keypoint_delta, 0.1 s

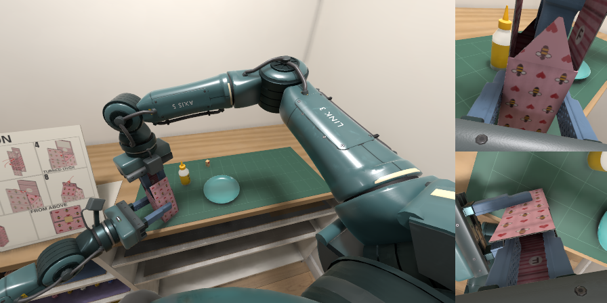R -194 319 281, 0 100 0, 62 0 79, 26. L -197 384 277, 61 17 78, 79 0 -62, 51. Base. Camera 1251, 0 59 81, 100 0 0

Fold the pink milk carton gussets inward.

R500469500491500489508500511 L500500500496501503504501497
